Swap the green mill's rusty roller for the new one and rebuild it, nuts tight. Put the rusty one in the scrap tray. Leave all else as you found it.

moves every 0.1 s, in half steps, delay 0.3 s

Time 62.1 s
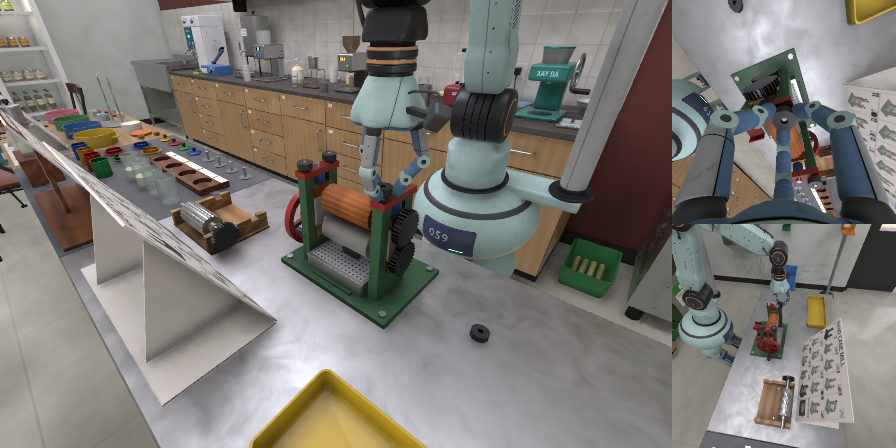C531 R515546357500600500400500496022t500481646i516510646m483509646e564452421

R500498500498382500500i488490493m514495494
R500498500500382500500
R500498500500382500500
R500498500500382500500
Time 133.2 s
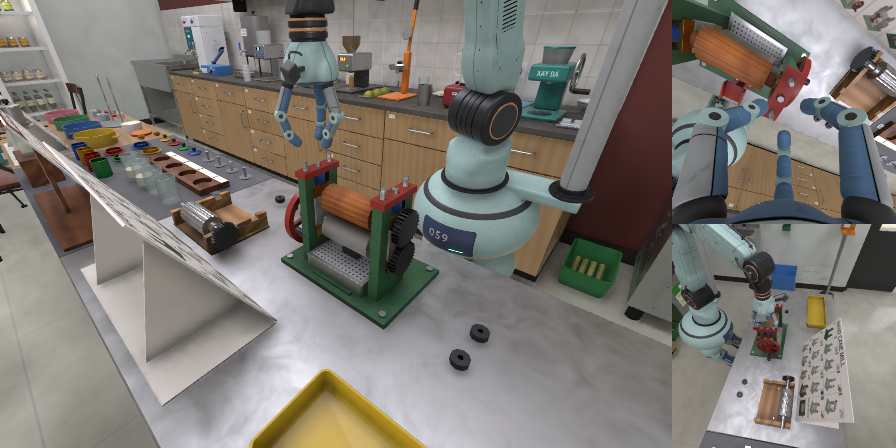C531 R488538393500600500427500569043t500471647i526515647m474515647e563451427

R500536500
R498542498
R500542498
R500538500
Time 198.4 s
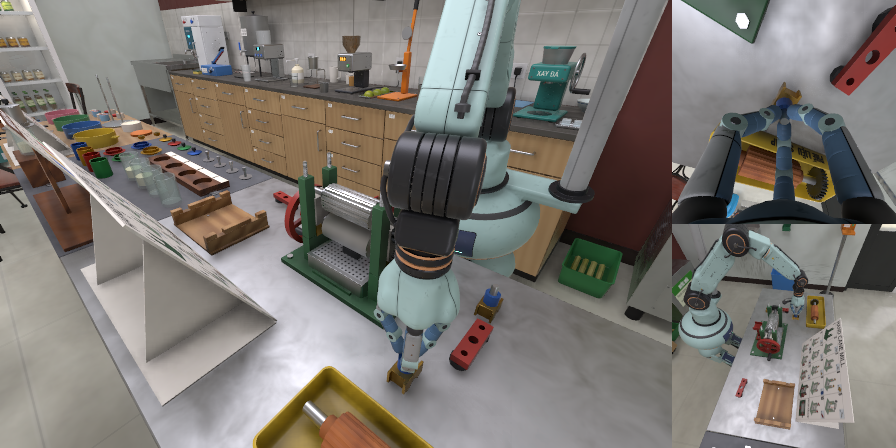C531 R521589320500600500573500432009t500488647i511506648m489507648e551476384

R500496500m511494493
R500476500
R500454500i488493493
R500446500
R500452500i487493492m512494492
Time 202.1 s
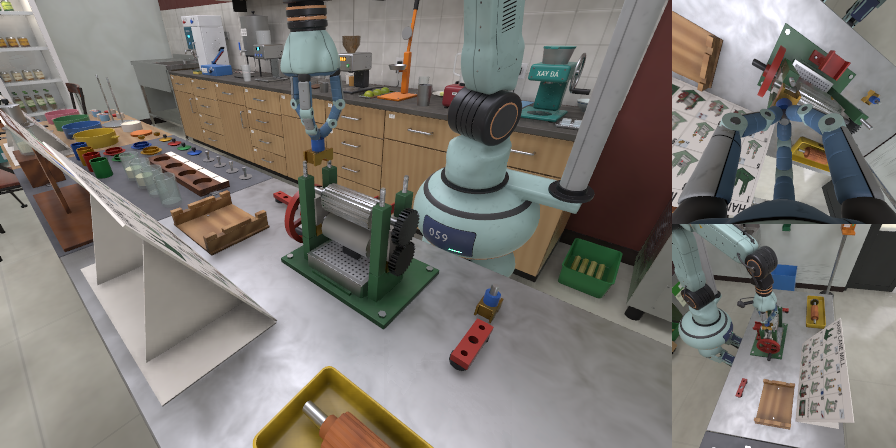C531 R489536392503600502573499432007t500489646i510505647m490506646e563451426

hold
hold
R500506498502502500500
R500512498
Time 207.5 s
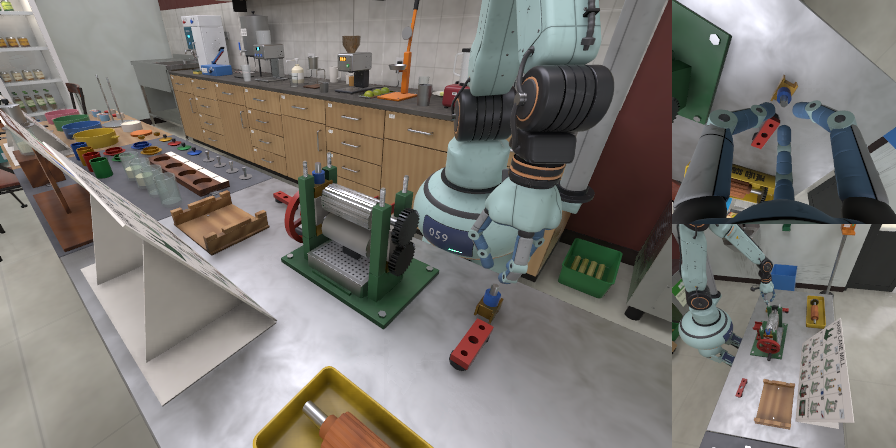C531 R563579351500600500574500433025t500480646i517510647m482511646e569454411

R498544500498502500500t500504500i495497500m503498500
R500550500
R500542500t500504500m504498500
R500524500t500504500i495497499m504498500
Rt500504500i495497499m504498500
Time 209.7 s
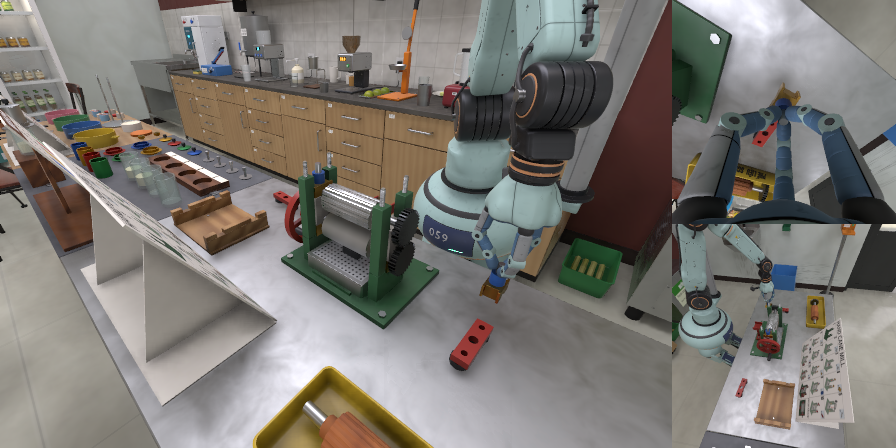C531 R563578350500600499574500432007t500488646i509505646m490506646e569454412

R500420500
R500400500502500500500
R500388500
R500386500502500498500
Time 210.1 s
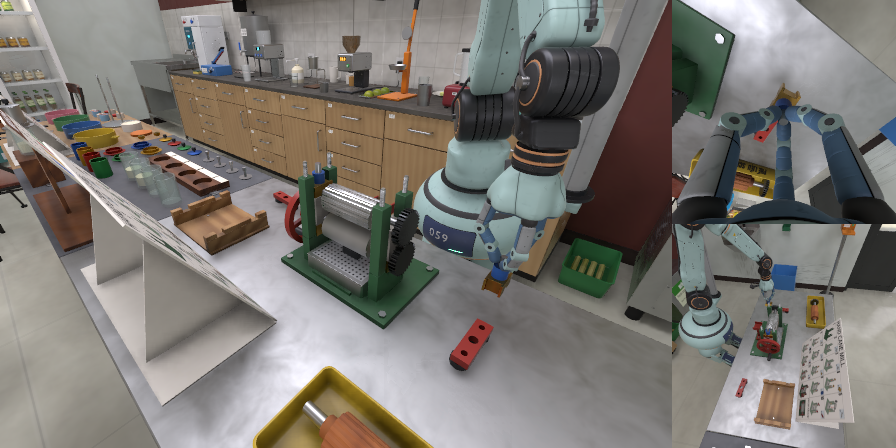C531 R563573350500600499574500432007t500488646i509505646m490506646e570453415

R498386500
R490394501
R465416508
R438442517502500498500
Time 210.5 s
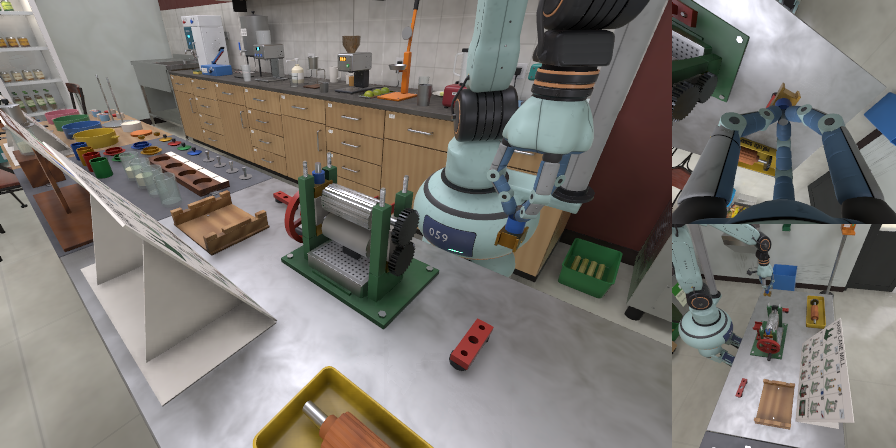C531 R563549351500600500574500432007t500488646i509505646m490506646e572449428

R413470524
R396490528502500500500i486490491
R392500531
R394504532502500500500
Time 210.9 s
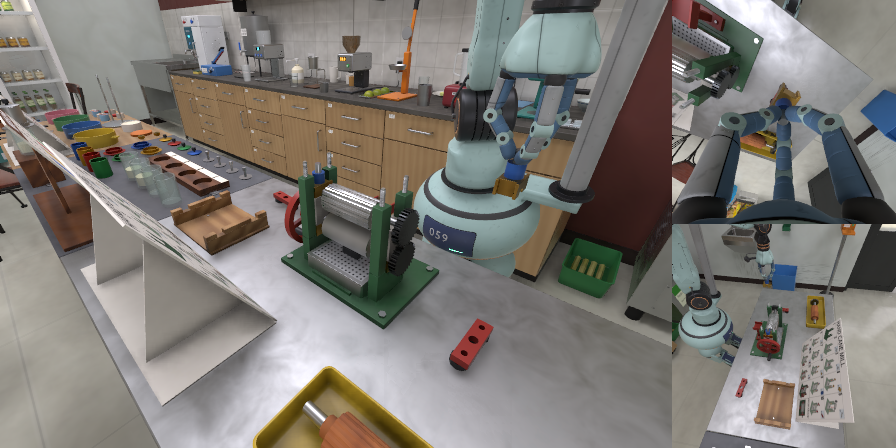C531 R556531353501600501574499432007t500488646i509505646m490506646e573448434

R402510529
R417518522
R448530514
R475536507502500502500
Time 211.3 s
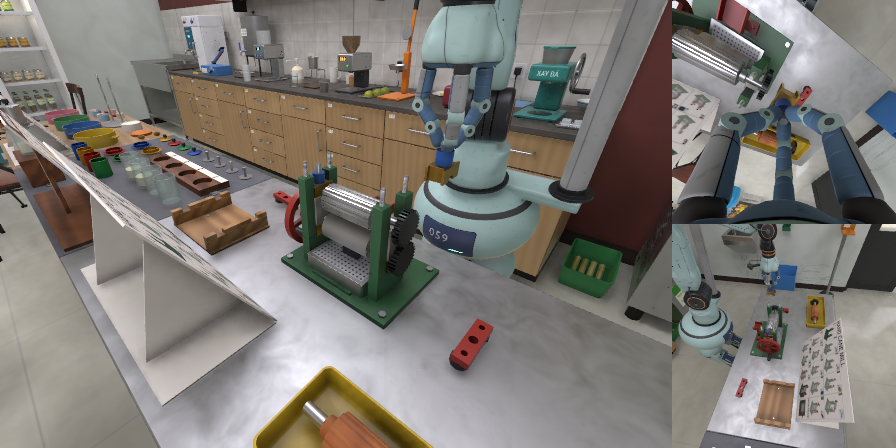C531 R533530359502600501574499432007t500488646i509505646m490506646e573449432

R494526503
hold
R500500500
hold
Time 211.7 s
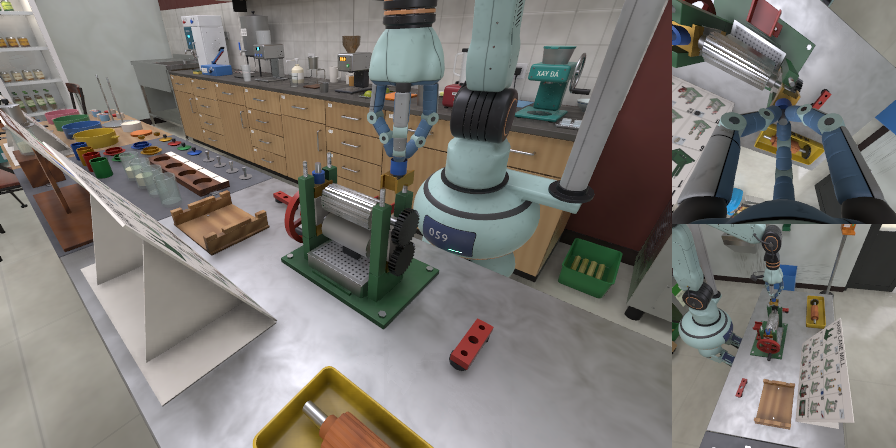C531 R520536363502600502574500432007t500488646i509505646m490506646e570450428

hold
R498508498500502500500
R498514498502504500500
R498518500502504500500m514491491
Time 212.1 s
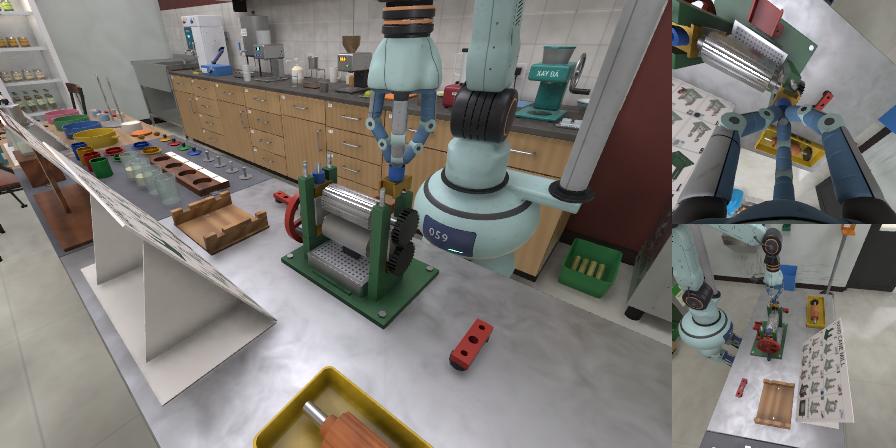C531 R520537363502600502574500432007t500488646i509505646m490506646e569450427

R500518500
R502522500
R500526500
R500532500
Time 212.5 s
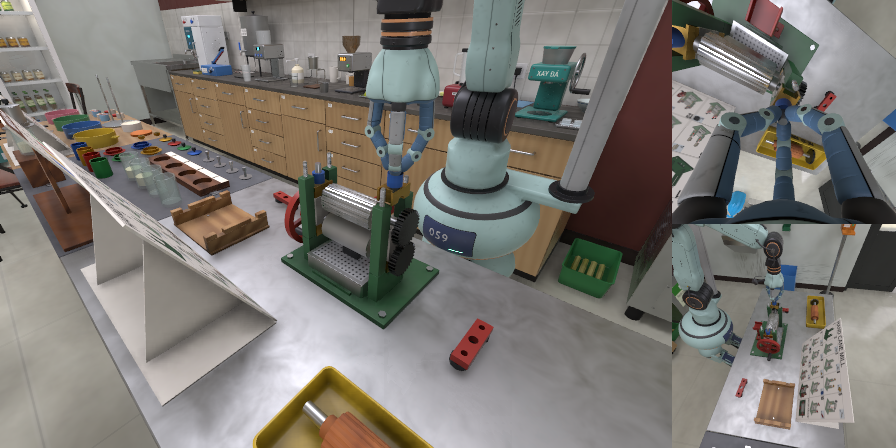C531 R520540363502600503572501431007t500488646i509505646m490505646e569450426

R500538500
R500532500
R500520500
R500508500
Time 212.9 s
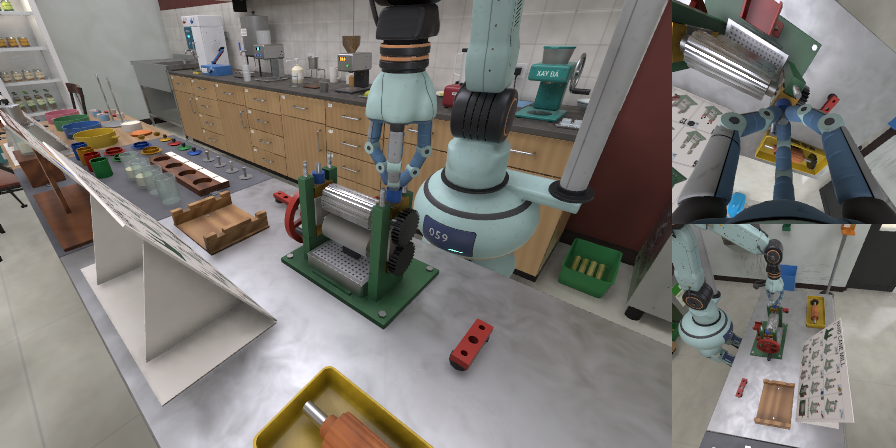C531 R520547363502600503572501431007t500488646i509505646m490505646e567451424

hold
hold
R500502500t499510495i489492493m510493493
R500504500t500503498i496497498m504497498
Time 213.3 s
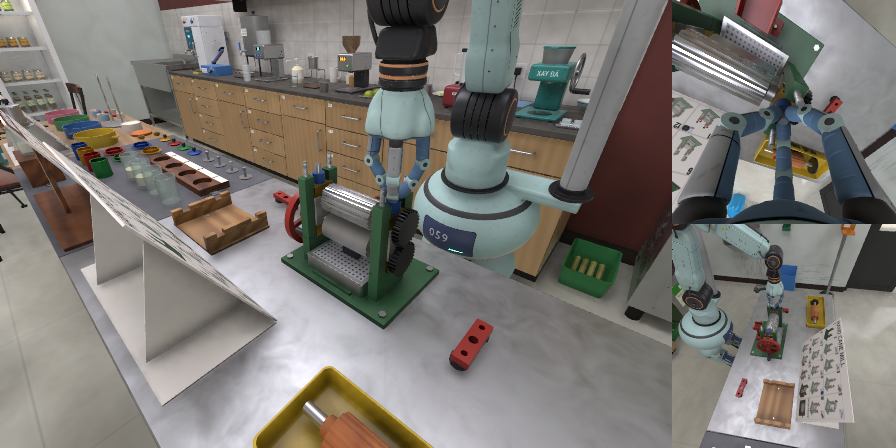C531 R520551363502600503572501431007t500488646i509505646m490505646e566451423

Rt500499500i501501500m499501500
Rt500497500i503502500m497502500
Rt500495500i504502500m496503500
Rt500494500i506504500m495503500
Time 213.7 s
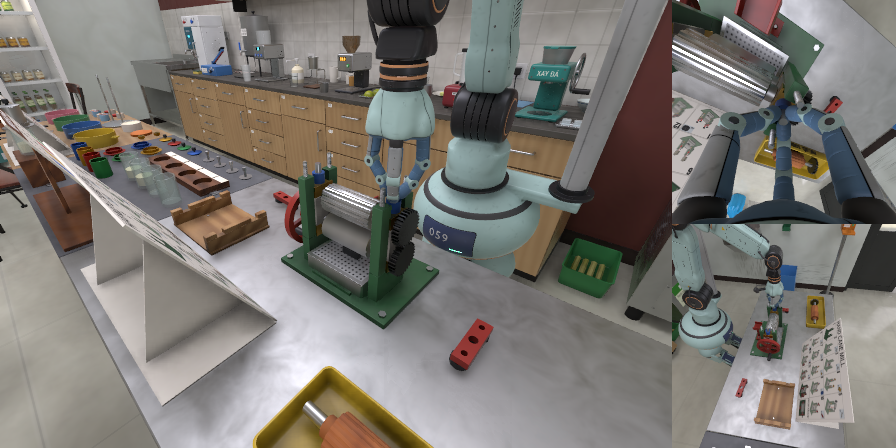C531 R520551363502600503572501431008t500487646i510505647m490506646e566451423

Rt500497500i506504500
R500496500i503502500m498501501
R500476500
R502456500i499500500
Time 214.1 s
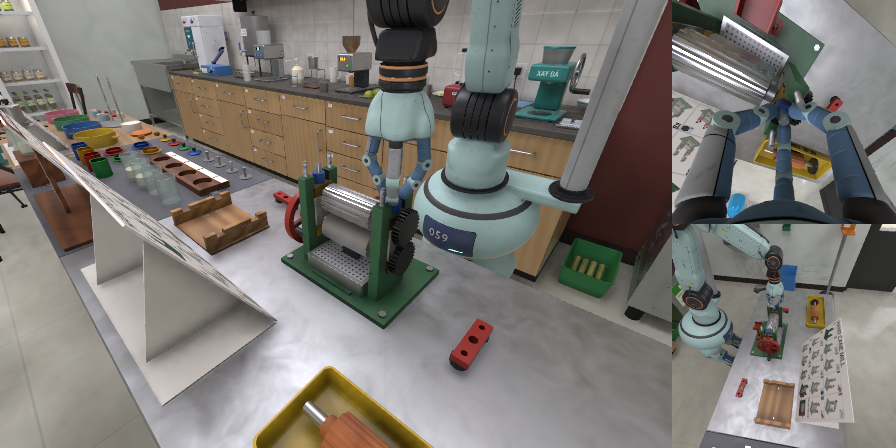C531 R520551363502600503572501431019t500482646i515508646m485509646e566451423

R507446493
R516448480t500493500i505503500m494503500
R537466456t500489500i509505500m490505500
R558488432498500500500
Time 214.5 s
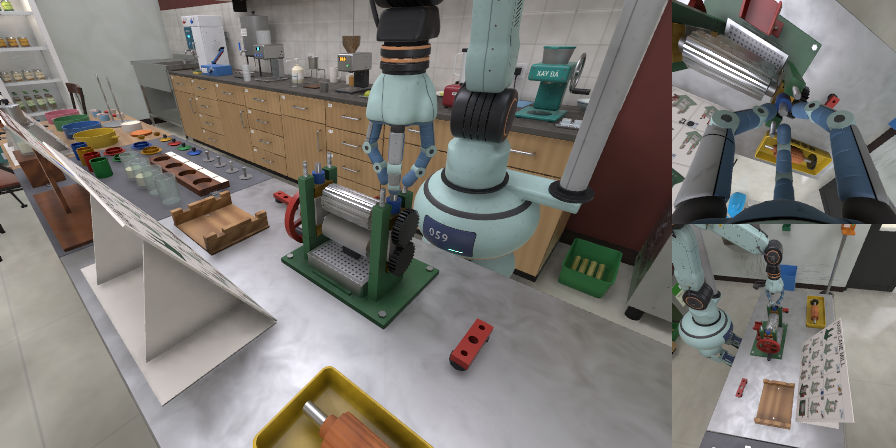C531 R520545363502600503572501431021t500482646i516509646m484509647e567451425

R570498418
R575502410
R577514410498500500500
R572532416
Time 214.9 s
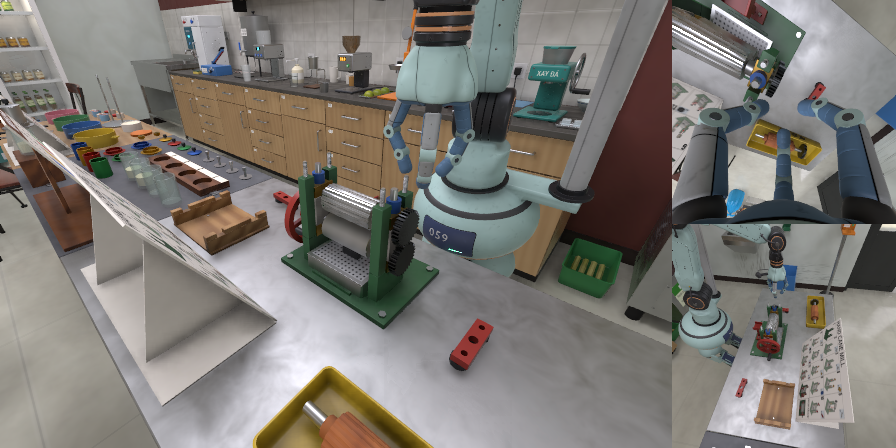C531 R530539352501600503572501431040t500471646i524514646m475514647e568451424

R556562434498500502500
R537592456496498502500
R521612478
R507618493
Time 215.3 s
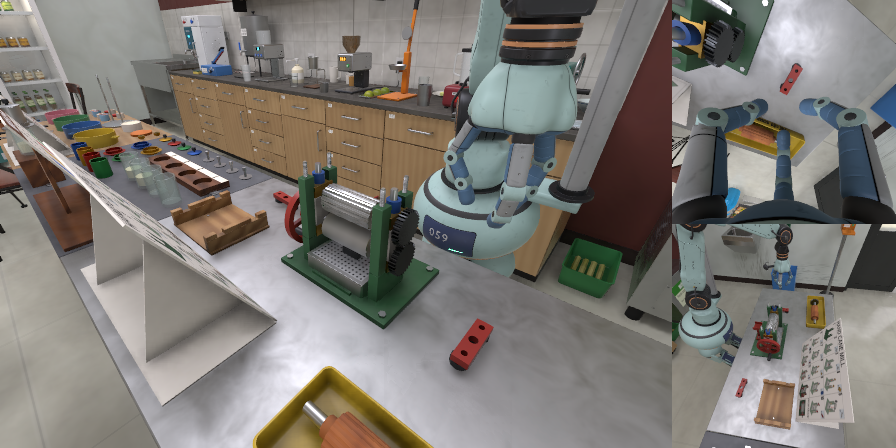C531 R545543333501600502572501431043t500471646i525514646m474514647e567454413

R500616500
R498608502
R498584502496500502500
R500556502
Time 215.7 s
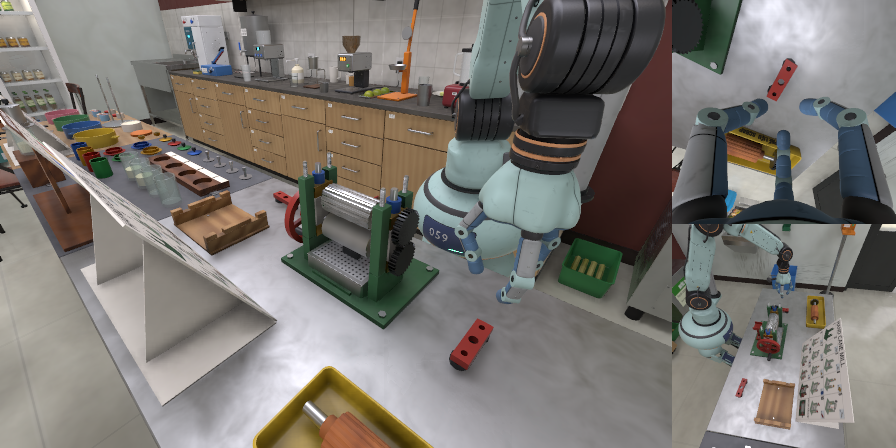C531 R549567329500600501573501431043t500471646i525514646m474514647e565459401

R500528502
R500508500
hold
hold
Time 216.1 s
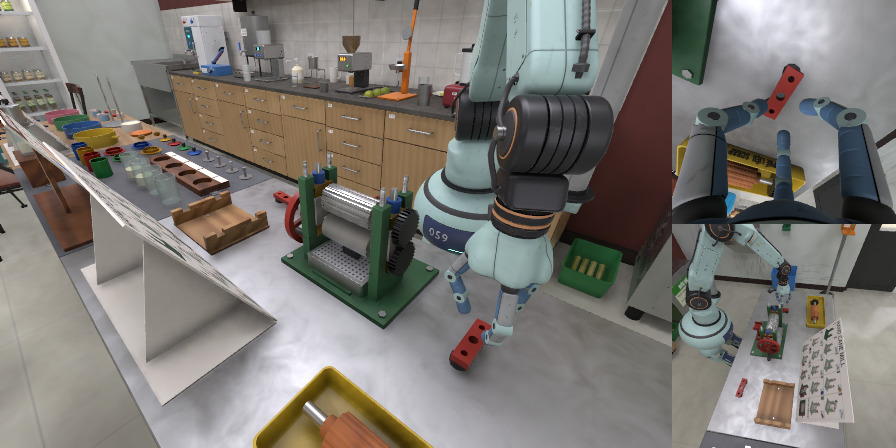C531 R549584329500600500573500431043t500471646i525514646m474514647e563464393

hold
R500518500
R500536500
R500544500502500500500
R502542502
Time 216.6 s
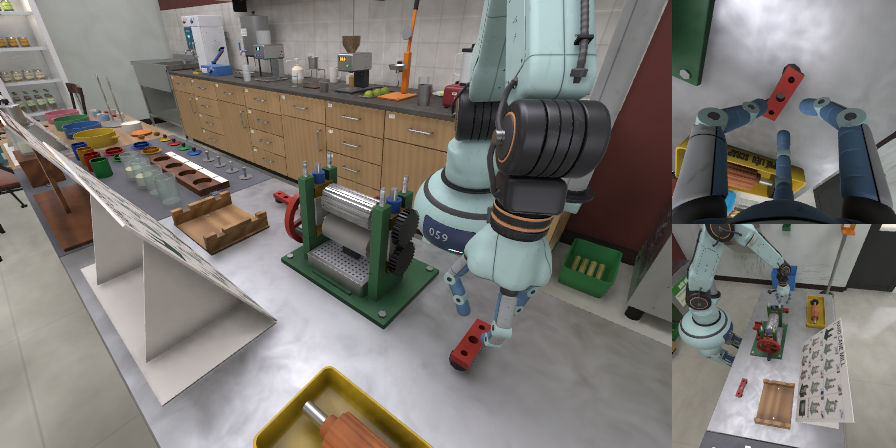C531 R549584329500600499573500431043t500471646i525514646m474514647e563465393

R500538502
R500530500
R500518500
R500506500
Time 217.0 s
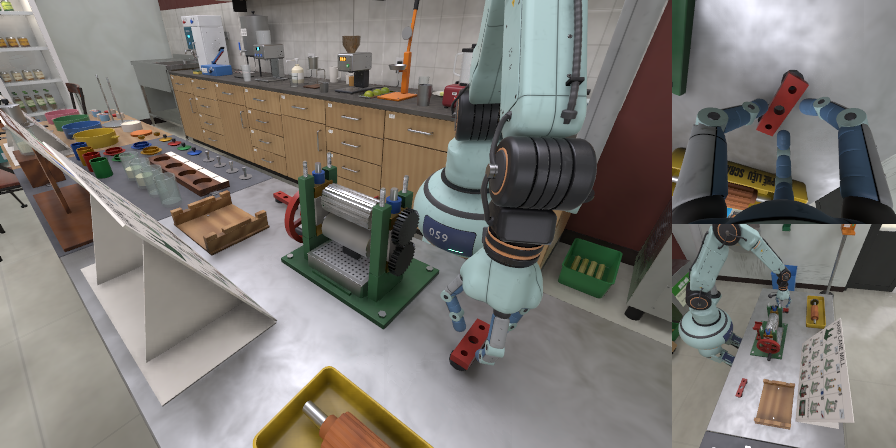C531 R549593329500600501573501431043t500471646i525514646m474514647e562468388

hold
Rt500504500i496498500m505498500
hold
Rt500504500i496498500m505497500
Rt500499500i501500500m505497499
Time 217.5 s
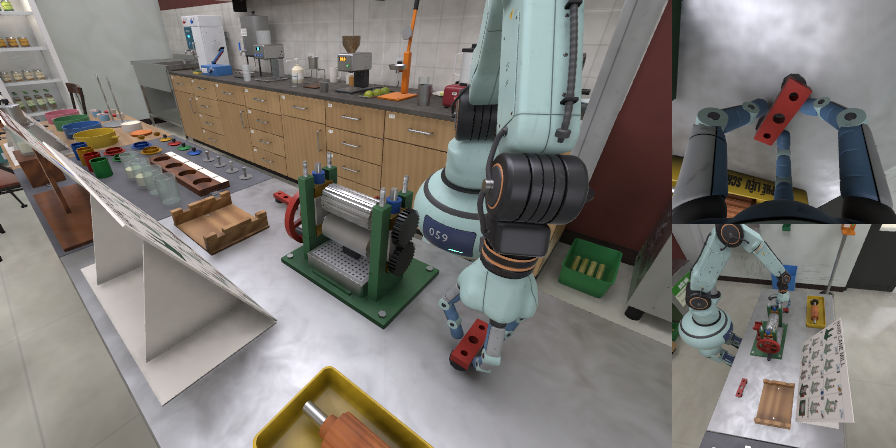C531 R549597329500600500573501431043t500471646i525514646m474514647e561470386

Rt500499500m505496499
Rt500503499i497498499m503498499
Rt500509497i490494496m507495496
Rt500514495i484491494m512492494
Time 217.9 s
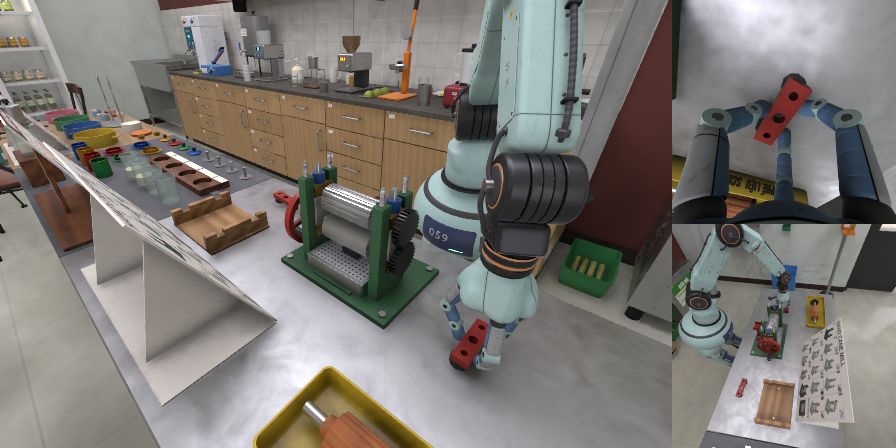C531 R549597329500600500573501431036t500473647i522513647m479513647e561470386

R500496500t500515494i486491493m513490492
R500476500t500515494i492491495m510490494
R500454500t500516494i497491498m506490496
R500448500t500515494i499491498m503490497
